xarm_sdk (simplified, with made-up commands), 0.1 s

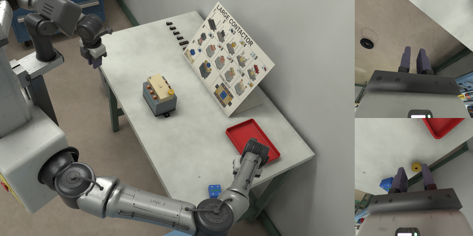R 536 -503 46, 0 0 -100, 62 -79 0, 36. L 430 197 175, 0 0 -100, 2 -100 0, 18. Base. Camera -124 -655 1188, 48 35 -81, 69 -72 9
right.set_servo_cartesian([535.7, -502.8, 46.0, -179.8, -0.2, 38.0])
right.set_gripper_position(322)
left.set_servo_cartesian([430.2, 197.5, 174.9, 180.0, 0.0, 1.3])
left.set_gripper_position(162)
base.move(0.0, 0.0, 0.0)

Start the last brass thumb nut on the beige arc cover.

right.set_servo_cartesian([534.8, -509.3, 37.0, -180.3, 0.0, 40.0])
left.set_servo_cartesian([430.5, 197.9, 175.1, 180.0, 0.0, 1.3])
base.move(0.2, 0.0, 0.0)
